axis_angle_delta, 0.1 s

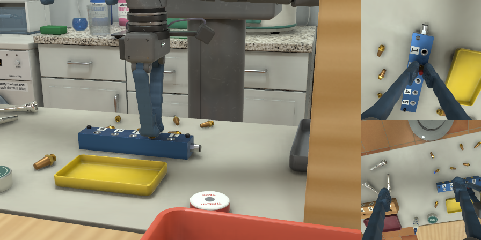R 373 -183 252, 0 0 -100, 0 100 0, 124. L 502 10 49, 0 1 -100, 100 5 0, 8. Camera 1220 293 300, -91 -29 -30, -30 95 -1

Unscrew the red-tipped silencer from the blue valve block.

right position: 0.0 0.0 0.0
left position: 0.0 0.0 0.3; rotation: -0.01 -0.01 1.00 38.5; gripper: 0.0
